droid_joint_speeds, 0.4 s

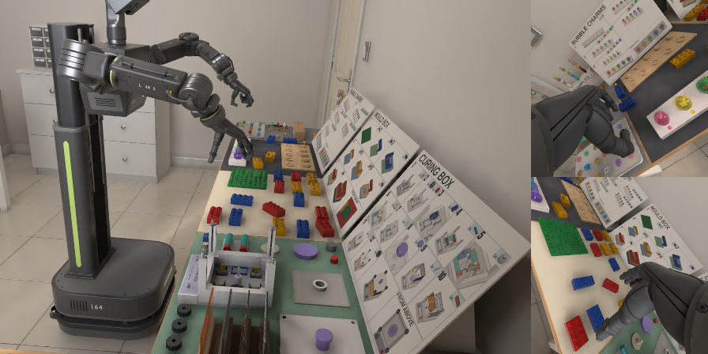R joints -35 108 23 79 132 -51 -44, 519 -484 167, 0 0 -100, 87 50 0, 81, tips 13 -10 103, 18 89 104, 3 90 105, -11 90 102, -24 88 86. L joints 121 65 -123 127 62 -62 70, 488 243 149, 1 0 -100, -100 -2 -1, 22, tips 13 -16 91, 14 -63 92, 5 -36 62, -8 -34 55, -18 -33 50. Torso joints 634. Base. Camera 624 -1489 515, 0 93 -36, 100 3 8

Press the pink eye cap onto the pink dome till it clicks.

[0.00, 0.00, 0.00, 0.00, 0.00, 0.00, 0.00, 0.00, 0.000, 0.000, 0.000, 0.000, 0.000, 0.000, 0.000, 0.000, 0.000, 0.000, 0.000, 0.000, 0.000, 0.000, 0.000, 0.06, 0.06, 0.01, 0.00, 0.08, -0.02, -0.12, 0.73, 0.000, 0.000, 0.000, 0.000, 0.000, 0.000, 0.000, 0.000, 0.000, 0.000, 0.000, 0.000, 0.000, 0.000, 0.000, 0.000, 0.000, 0.000, 0.000]
